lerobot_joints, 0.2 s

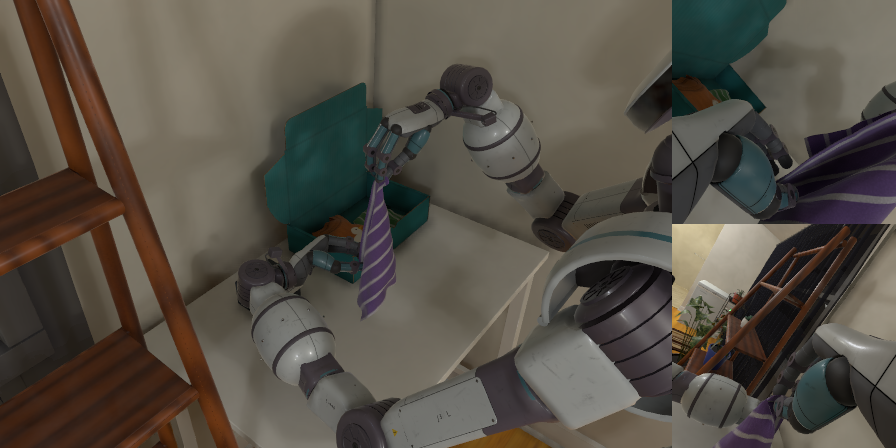R joints 59 25 -15 123 79 -80 -14, 601 -18 413, 16 47 -87, 27 82 50, 0, tips 22 53 151, 31 70 154, 6 65 152. L joints 54 14 -23 70 109 -93 2, 648 -12 166, -82 -56 -13, -56 83 0, 22, tips 21 -38 153, 30 -80 155, 6 -80 155. Torso joints 496. Base. Camera 7 776 999, 55 -60 -58, -74 -67 -1
{"right_j1.pos": 58.7, "right_j2.pos": 25.3, "right_j3.pos": -15.2, "right_j4.pos": 123.2, "right_j5.pos": 78.7, "right_j6.pos": -80.1, "right_j7.pos": -13.9, "right_grip.pos": 0, "right_thumb_x.pos": 22.2, "right_thumb_y.pos": 52.7, "right_thumb_z.pos": 150.9, "right_index_x.pos": 30.9, "right_index_y.pos": 69.7, "right_index_z.pos": 154.0, "right_middle_x.pos": 5.7, "right_middle_y.pos": 65.0, "right_middle_z.pos": 151.8, "left_j1.pos": 54.0, "left_j2.pos": 14.2, "left_j3.pos": -22.8, "left_j4.pos": 70.0, "left_j5.pos": 108.6, "left_j6.pos": -93.3, "left_j7.pos": 2.2, "left_grip.pos": 19, "left_thumb_x.pos": 21.5, "left_thumb_y.pos": -37.6, "left_thumb_z.pos": 153.2, "left_index_x.pos": 29.9, "left_index_y.pos": -79.9, "left_index_z.pos": 154.7, "left_middle_x.pos": 5.7, "left_middle_y.pos": -80.4, "left_middle_z.pos": 154.8, "t1.pos": 496.3, "forward.pos": 0.0, "left.pos": 0.0, "turn_left.pos": 0.0}

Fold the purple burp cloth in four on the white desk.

{"right_j1.pos": 58.7, "right_j2.pos": 25.3, "right_j3.pos": -15.2, "right_j4.pos": 123.2, "right_j5.pos": 78.7, "right_j6.pos": -80.1, "right_j7.pos": -13.9, "right_grip.pos": 0, "right_thumb_x.pos": 23.6, "right_thumb_y.pos": 67.5, "right_thumb_z.pos": 144.6, "right_index_x.pos": 29.6, "right_index_y.pos": 55.4, "right_index_z.pos": 148.2, "right_middle_x.pos": 5.9, "right_middle_y.pos": 63.0, "right_middle_z.pos": 150.9, "left_j1.pos": 54.0, "left_j2.pos": 14.2, "left_j3.pos": -22.8, "left_j4.pos": 70.0, "left_j5.pos": 108.6, "left_j6.pos": -93.4, "left_j7.pos": 2.2, "left_grip.pos": 15, "left_thumb_x.pos": 21.5, "left_thumb_y.pos": -41.1, "left_thumb_z.pos": 152.5, "left_index_x.pos": 29.9, "left_index_y.pos": -76.6, "left_index_z.pos": 154.1, "left_middle_x.pos": 5.7, "left_middle_y.pos": -78.9, "left_middle_z.pos": 154.3, "t1.pos": 496.3, "forward.pos": 0.0, "left.pos": 0.1, "turn_left.pos": 0.0}
